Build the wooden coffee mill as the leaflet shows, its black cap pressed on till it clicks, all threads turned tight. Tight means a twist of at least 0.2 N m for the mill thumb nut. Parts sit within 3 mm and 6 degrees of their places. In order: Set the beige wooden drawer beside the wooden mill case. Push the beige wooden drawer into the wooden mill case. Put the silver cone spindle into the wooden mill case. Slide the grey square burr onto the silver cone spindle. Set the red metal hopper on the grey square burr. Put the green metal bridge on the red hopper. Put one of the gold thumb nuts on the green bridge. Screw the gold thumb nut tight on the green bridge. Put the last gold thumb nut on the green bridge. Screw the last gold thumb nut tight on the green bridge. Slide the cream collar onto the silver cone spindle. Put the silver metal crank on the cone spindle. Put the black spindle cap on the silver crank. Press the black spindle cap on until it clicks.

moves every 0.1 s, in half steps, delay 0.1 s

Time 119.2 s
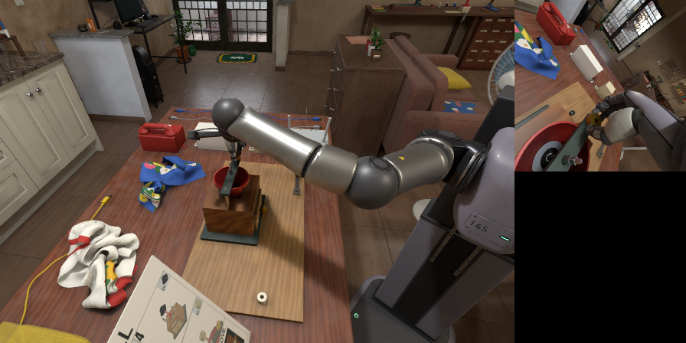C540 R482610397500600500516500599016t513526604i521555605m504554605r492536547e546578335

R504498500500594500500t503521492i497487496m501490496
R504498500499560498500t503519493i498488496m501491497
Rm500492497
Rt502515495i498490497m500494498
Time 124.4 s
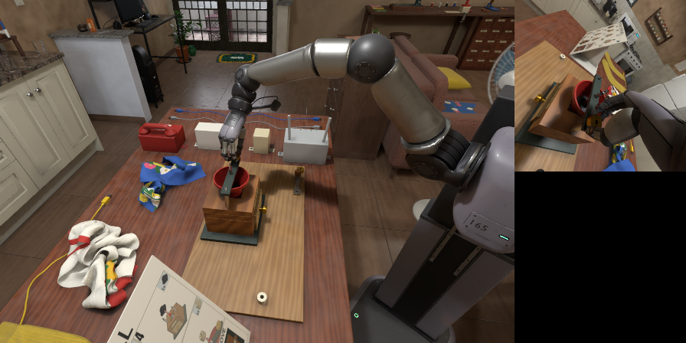C540 R482610397500600500451500413016t512525604i521551604m504554604r492534552e554542383

R500498500500632500500t504529487i500486495m500488495r500500498e529488370
R502498499500632500500t503525490i500488496m500490496r500501498
R502498499503632501500t503520493i498490497m500492497r500501498
R502498499503630501500t502516494i498492497m499493497
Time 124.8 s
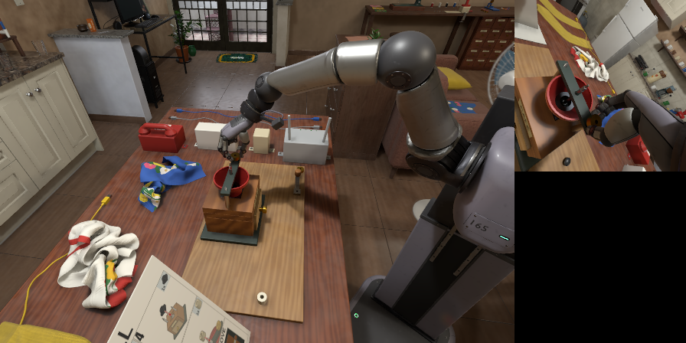C540 R482610397500600500401500485017t512525604i520552605m505555605r492534549e560538361

R502498499501630502500t502514496i498493498m500494498r500501499
R502498499501630502500t502513496i499492497m500493497
R502498499500632500500t502518494i499489496m500490496r500501499e458652411
R502498499500634500500t503521492i498487495m500489495
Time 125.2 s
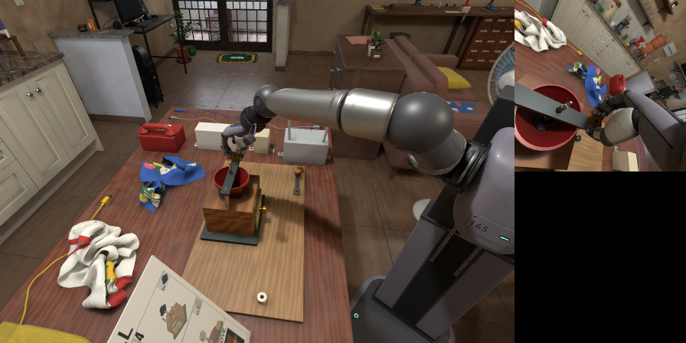C540 R482610397500600500419500559018t512525604i520554605m505556605r492536547e557555336

R504498498501634502500t504526489i497486494m499487494
R504496500501634502500t504528487i497485494m499486493e440586531
R504496500503634501500t505529487i497484494m499485494
R504496500503630501500t505530485i497483493m500484493
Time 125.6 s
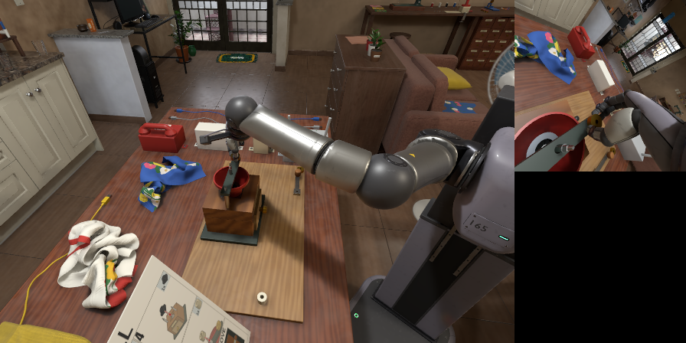C540 R481610397501600500476501597017t512525604i520553605m505555604r492536547e548576332

R506496499503616501500t504530486
R508496498500594500500t504527487i498483493m500485493
R508496498500560500500t503526489i499484494m500486494
Rt502525489i499485494m500487494
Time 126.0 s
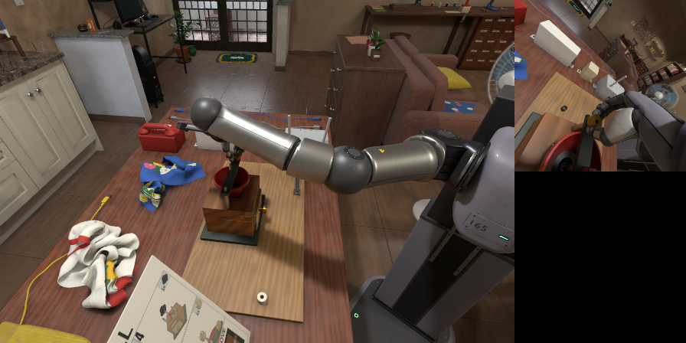C540 R481610397501600501554499584016t513525604i519553605m505555604r492536547e538580347

Rt502524490i499486495m500488495
R505496497t501522491i498487495m499489495
Rt501521492i498488496m499490496
Rt500516495i498491497m499492497
R505496497498498501500t500506499i499497499m500497499
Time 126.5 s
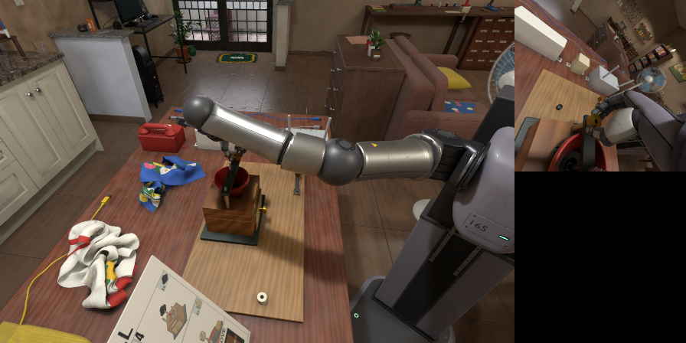C540 R482610397501600501564499577017t513525604i521553605m505555604r492536547e536580351

R505496497498496501500t500499500i500501500m501501500
R504496495498490501500t500499500i500502500m501502500
R503498496498482501500t500498500i500503500m501503500
R504498498498462501500t500497500i500504500m500504500
R504498498500440500500
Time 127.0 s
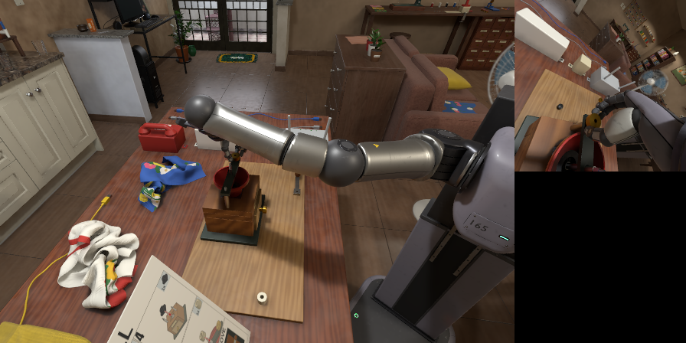C540 R482609397501600500561499579022t514522604i521556605m506557605r492536547e537579349

R504498498500410500500t500497500m499500500
R504498498500388500500m500499500r500499504e559480415
R504496500501374502500t499499500i499501500m500499500r500498505
R504496500501370502500m500501500r500498505e565440448
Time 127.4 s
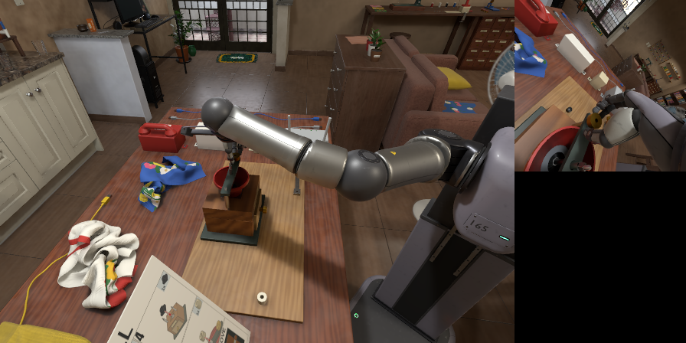C540 R482610396501600499517501599028t513519604i521559605m505559605r492536547e544577337

R504496503503370501500r500499504
R504498503503370501500
R504498503503370501500r500500502e551354568
R505496502503368501500
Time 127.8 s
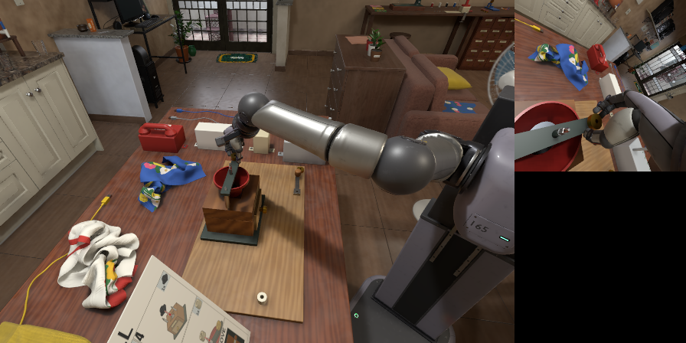C540 R482610396501600499442501581029t513519604i520560605m505560605r492534553e555563332

R505496502503368501500r500500501e539360660
R502496499501368502500r500500501
R501498497501368502500r500500501e515438680
R501498497499366503500e490482645
